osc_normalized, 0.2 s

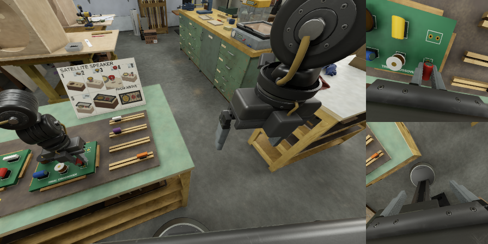R 277 -154 344, 0 0 -100, 0 -100 0, 110. L 411 395 64, 0 0 -100, 26 -97 0, 20. Base. Camera 129 -6 584, 66 -5 -75, -8 -100 0

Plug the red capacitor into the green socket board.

[0.000, 0.000, 0.000, 0.000, 0.000, 0.000, -1.00, 0.002, 0.000, -0.038, 0.000, 0.000, 0.000, 1.00, 0.000, 0.000, 0.000]
